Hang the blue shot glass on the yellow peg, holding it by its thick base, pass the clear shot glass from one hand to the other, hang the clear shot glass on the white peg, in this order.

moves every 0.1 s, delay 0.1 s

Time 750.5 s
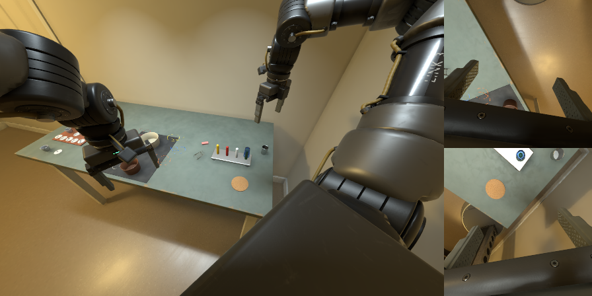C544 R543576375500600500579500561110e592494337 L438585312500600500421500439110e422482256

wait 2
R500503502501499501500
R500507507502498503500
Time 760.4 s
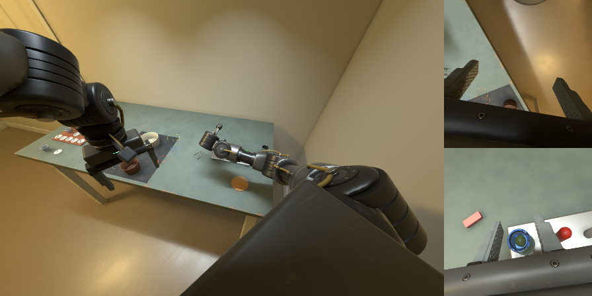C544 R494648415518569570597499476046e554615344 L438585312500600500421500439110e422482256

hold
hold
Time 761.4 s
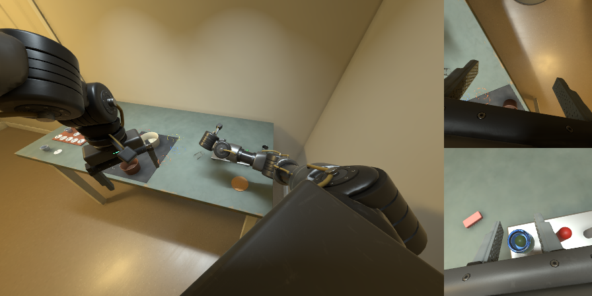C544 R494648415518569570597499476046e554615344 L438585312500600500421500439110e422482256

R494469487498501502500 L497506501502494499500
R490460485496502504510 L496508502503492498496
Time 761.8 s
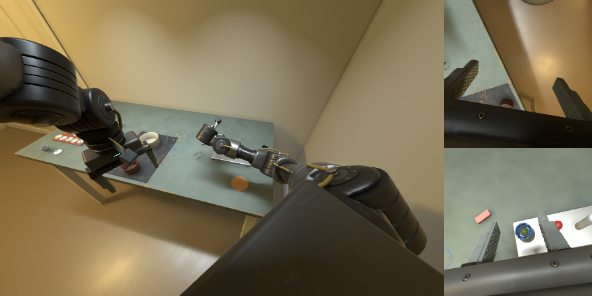C544 R492635410516573567597502474056e553614345 L437588313502600503427504432109e419483256

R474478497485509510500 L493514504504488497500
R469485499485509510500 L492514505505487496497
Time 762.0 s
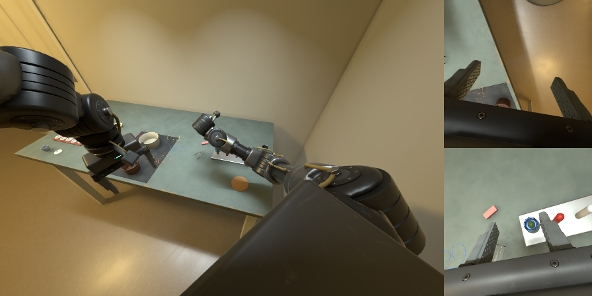C544 R487629410514580558595506468060e545614345 L436590314503600506433507426104e416485257

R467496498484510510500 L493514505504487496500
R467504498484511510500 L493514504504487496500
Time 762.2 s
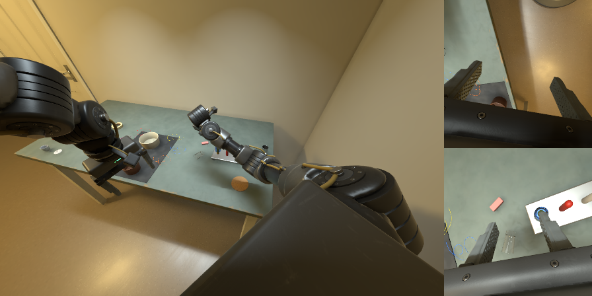C544 R481626409512587548592509461060e535613345 L434593314505599510440511421101e413487257

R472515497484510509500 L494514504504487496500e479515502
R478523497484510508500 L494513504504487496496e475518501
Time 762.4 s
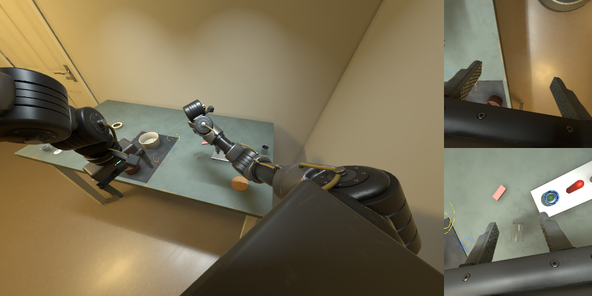C544 R475628409509592537588510453060e525611344 L433596315507599513447514416101e409490257

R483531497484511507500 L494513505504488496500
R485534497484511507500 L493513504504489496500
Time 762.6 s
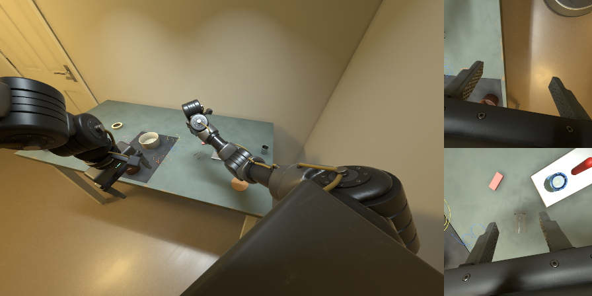C544 R471633408506597525584509446060e518609343 L432599316509598516456518412097e404493258

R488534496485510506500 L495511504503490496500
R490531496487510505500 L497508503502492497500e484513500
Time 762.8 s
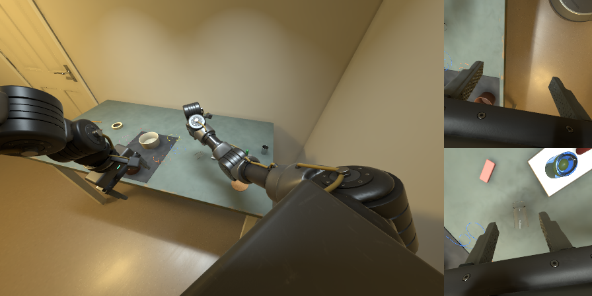C544 R468640408503599514579506439060e512607341 L431601317510598519463522410097e400496257

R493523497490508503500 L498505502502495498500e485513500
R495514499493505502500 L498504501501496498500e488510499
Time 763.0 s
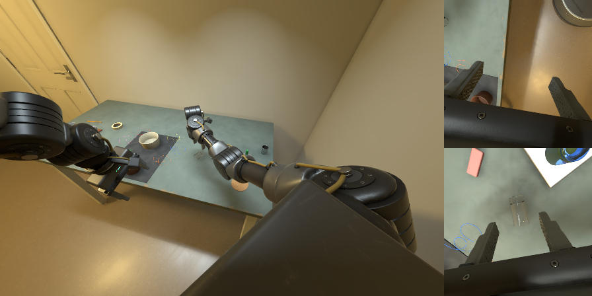C544 R466647407501600505575502433060e507605341 L430603318511597521468523408097e397499258

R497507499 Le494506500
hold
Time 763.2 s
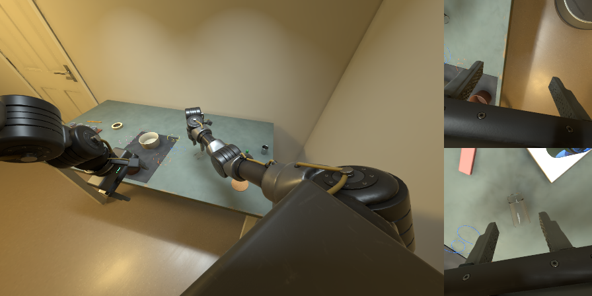C544 R465649407500600500573500431060e505602341 L430604318512597522471524407097e395501257

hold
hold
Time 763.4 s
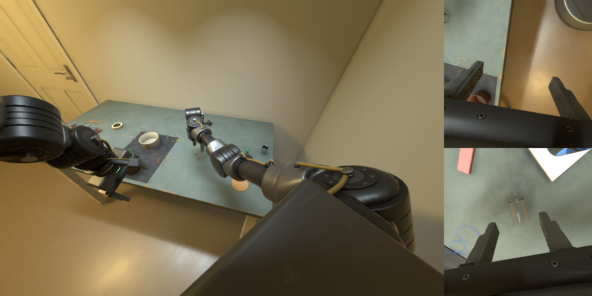C544 R465650407500600500573500431060e504602341 L430604318512597522471524407097e394502258

hold
R500506500
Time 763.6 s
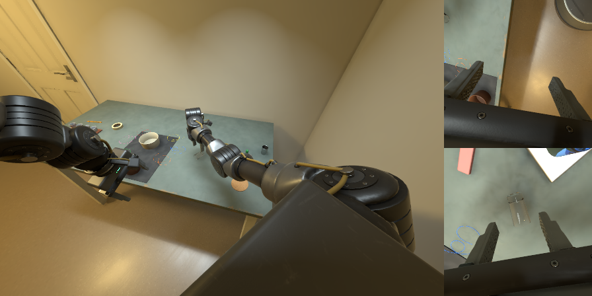C544 R465650407500600500573500431060e504602341 L430604318512597522471524407097e394502258

R501513500500500501497
R501523499
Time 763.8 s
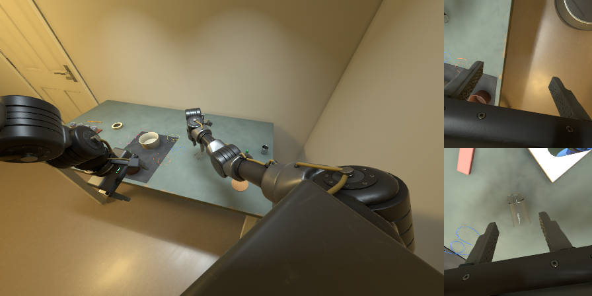C544 R465651407500600500573500431060e504602341 L430604318512597522471524407097e394502258

R501529499500500500495
R500530499
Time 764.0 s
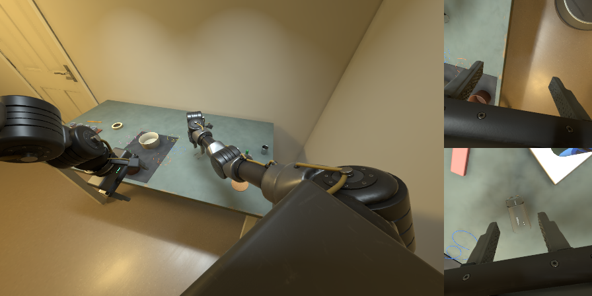C544 R465656406499600500573500431052e504603340 L430604318512597522471524407097e394502258

R500525500
R500519500
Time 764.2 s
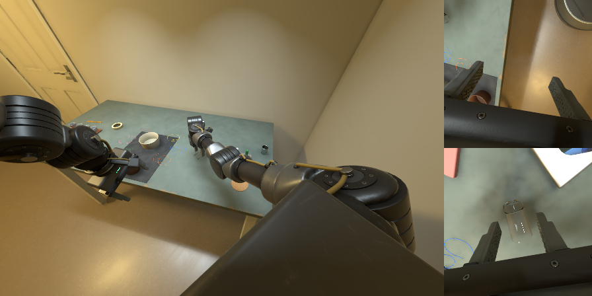C544 R465662406500600500573500431052e503603340 L430604318512597522471524407097e394502257

R500513500
R500507500
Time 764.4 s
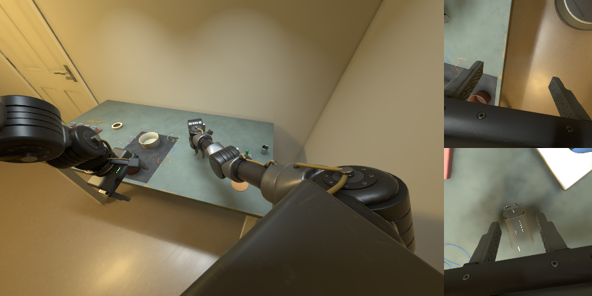C544 R465666406500600500573500431052e503602340 L430604318512597522471524407097e394502258

hold
hold
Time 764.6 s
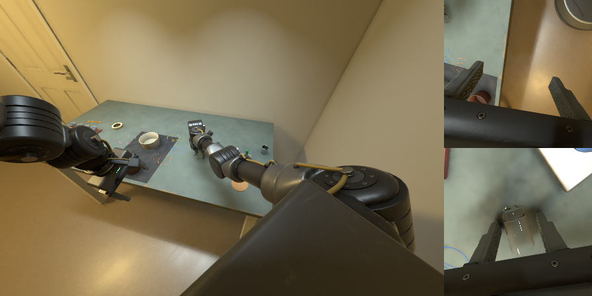C544 R465667406500600500573500431052e503602340 L430604318512597522471524407097e394502258

R500500500500500500474
hold
hold
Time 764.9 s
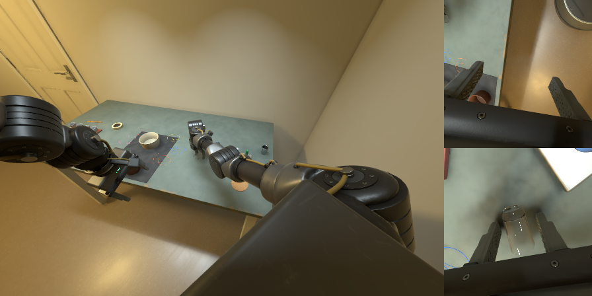C544 R465667406500600500573500431047e503602340 L430604318512597522471524407097e394502258

hold
hold
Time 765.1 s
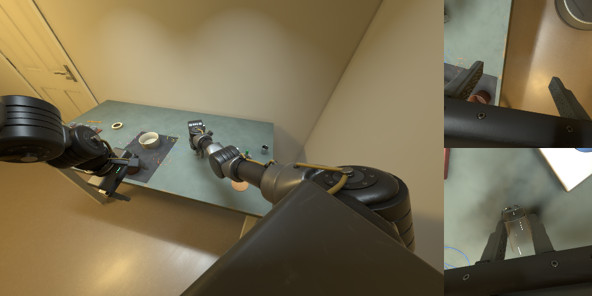C544 R465667406500600500573500431032e503602340 L430604318512597522471524407097e394502257

hold
R500499500500500500492
R500493500
R499485498500499500500
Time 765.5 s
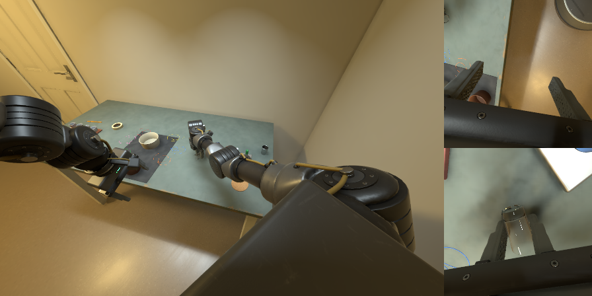C544 R465667406500600500573500431032e503602340 L430604318512597522471524407097e394502258

R493477491500497500500
R485474482500495500500
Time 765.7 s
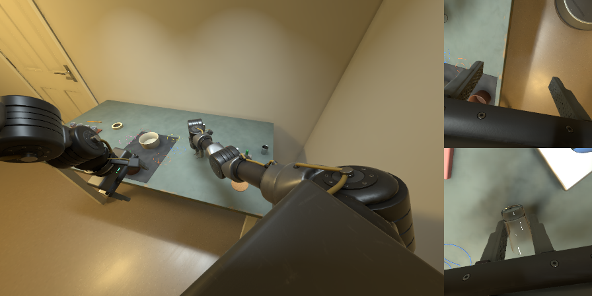C544 R465664406500600500573500432032e503603340 L430604318512597522471524407097e394502257

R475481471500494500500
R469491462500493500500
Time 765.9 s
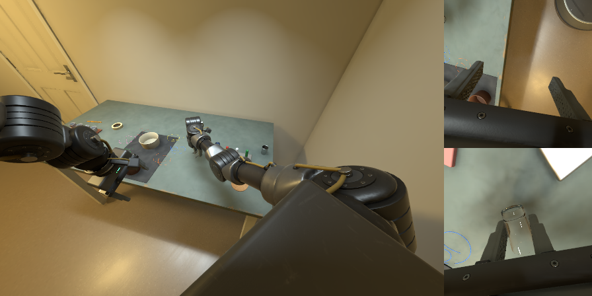C544 R462659403499600500575501434032e503605338 L430604318512597522471524407097e394502257

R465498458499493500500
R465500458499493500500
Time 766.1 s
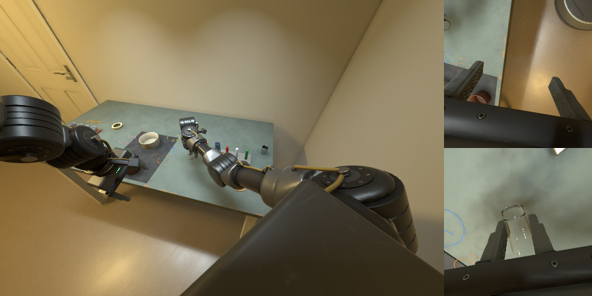C544 R456657396499600501578501438032e501608334 L430604318512597522471524407097e394502258

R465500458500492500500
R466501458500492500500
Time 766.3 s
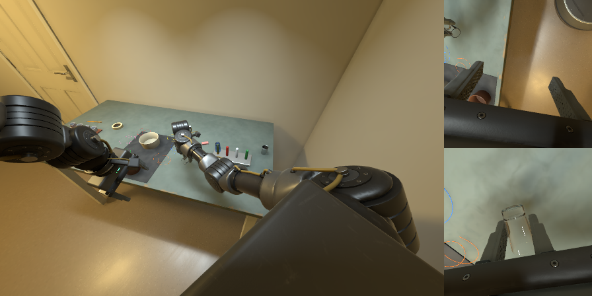C544 R449657388500600500581500442032e499610329 L430604318512597522471524407097e394502258

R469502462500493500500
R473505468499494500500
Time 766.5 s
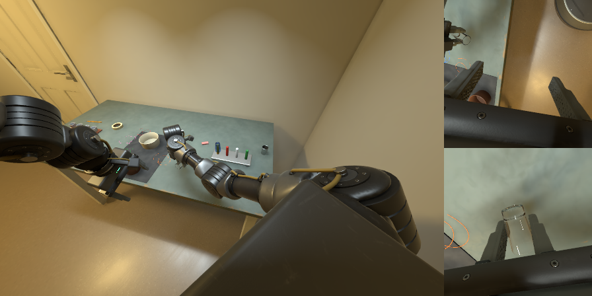C544 R442657379500600500584501446032e496612325 L430604318512597522471524407097e394502257

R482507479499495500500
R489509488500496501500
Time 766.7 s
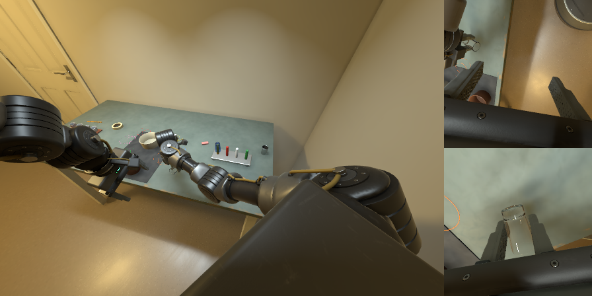C544 R437658372500600500587500450032e494612322 L430604318512597522471524407097e394502258

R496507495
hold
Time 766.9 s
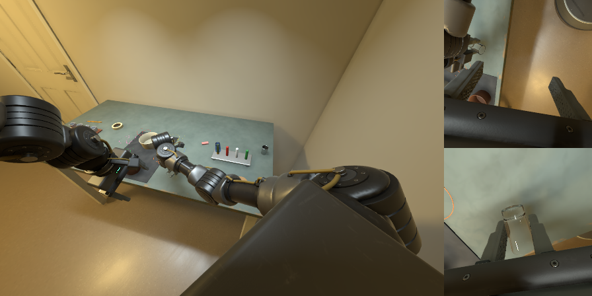C544 R434660369500600500588500453032e492612320 L430604318512597522471524407097e394502258

hold
hold
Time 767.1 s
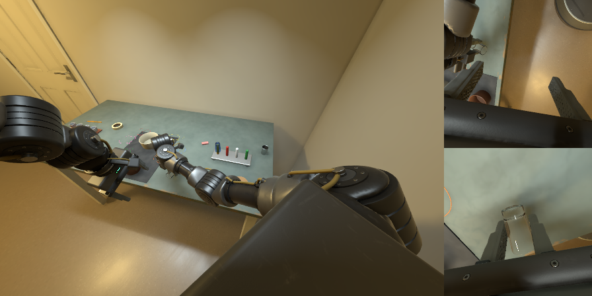C544 R434661369499600500588501453032e492613319 L430604318512597522471524407097e394502257

R500503500501500499500
R501506500502501498500
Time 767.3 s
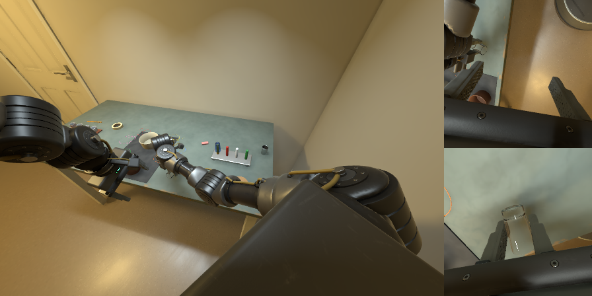C544 R434661369499600500588501453032e492613319 L430604318512597522471524407097e394502258

R501510500504502497500
R500512500504503497500
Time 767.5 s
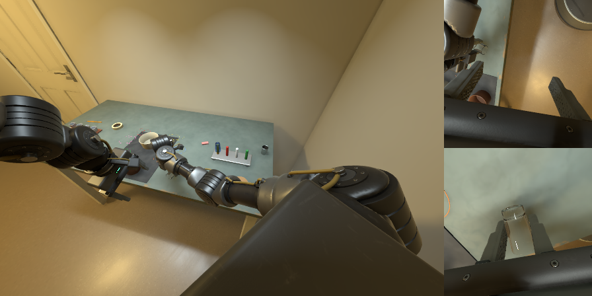C544 R434662369501600502588500452032e492613319 L430604318512597522471524407097e394502258

R500512500503502497500
R500509500501501499520
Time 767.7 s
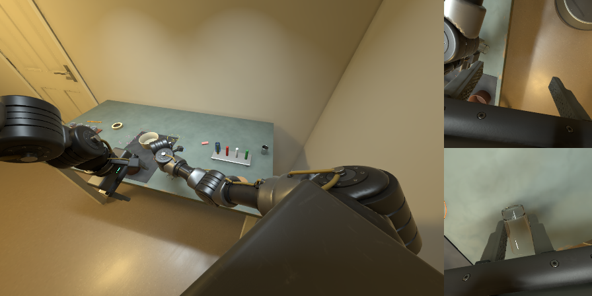C544 R434665369503600505587499451032e492613319 L430604318512597522471524407097e394502258

hold
hold
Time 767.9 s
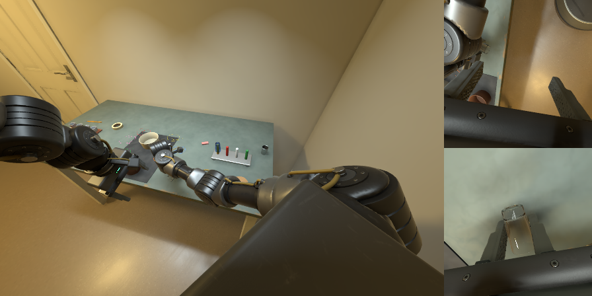C544 R434667369504600505587499450032e492613319 L430604318512597522471524407097e394502258

R500500500
hold
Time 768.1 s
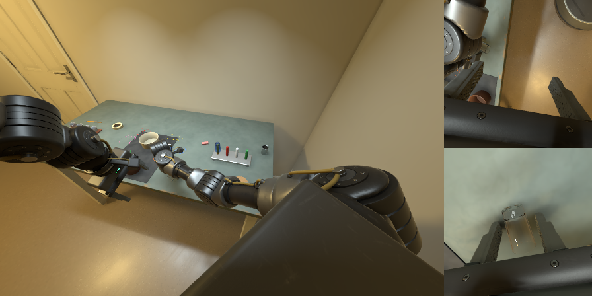C544 R434667369504600505587499450052e492613319 L430604318512597522471524407097e394502258

hold
hold
hold
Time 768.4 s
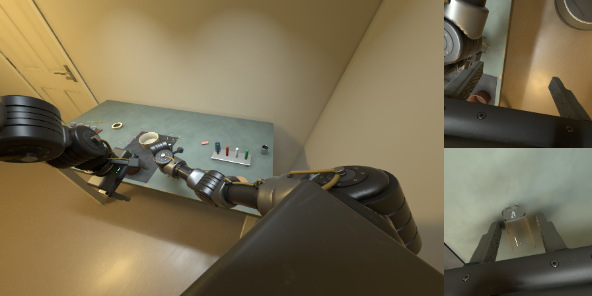C544 R434667369504600505587499450052e492613319 L430604318512597522471524407097e394502258

R500492500
R500483500 L500500500500500500497
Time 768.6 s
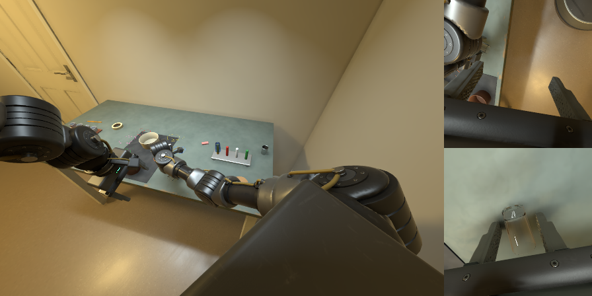C544 R434667369504600505587499450052e492613319 L430604318512597522471524407097e394502258

R500470501500499501500 L500504503501497499500
R500462502499497502500 L500508507502494498500
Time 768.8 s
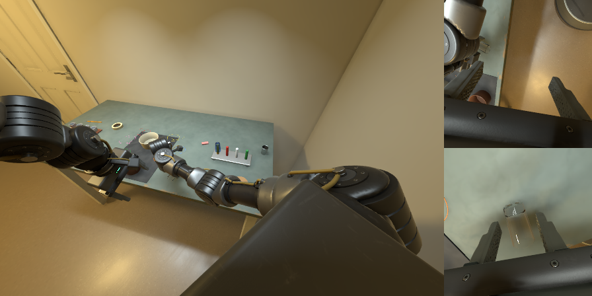C544 R434663369504600505587499450052e492613319 L430604318512597522471524407096e394502258

R499464507498493507500 L500513511503490496497
R498472512497490511500 L500516514503487494494
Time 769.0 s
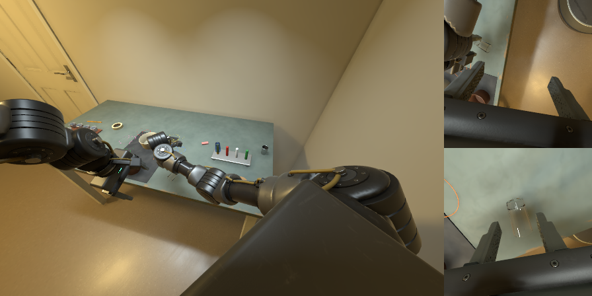C544 R434654370501600505588501453052e493612321 L430606320512596524477526406091e393503258

R499481514496488513500 L500520517504484492500
R498483514496487513500 L500521519504483491496
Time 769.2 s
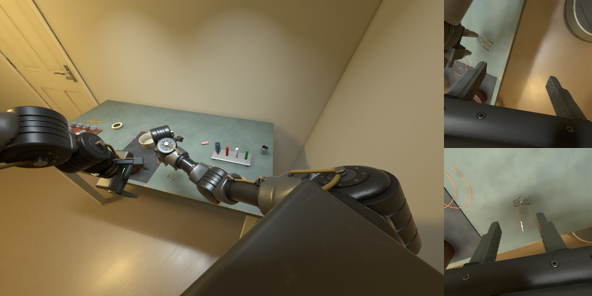C544 R433649372492600502591508459052e493612322 L429610323514595527487529405088e391507260

R498484514497487514500 L500523520504482490500
R498482515498487515500 L499522520504482490497
